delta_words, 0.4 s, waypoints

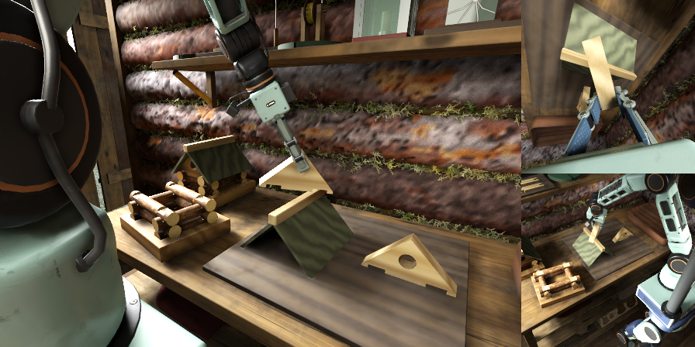R 87 158 626, 46 88 14, -4 -13 99, 31. Base. Camera 391, 0 29 96, 100 1 0

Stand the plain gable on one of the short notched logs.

R left 141 up 2 away 51 tipaway 3 ccw 19 tipright 1 close 31 B500500500
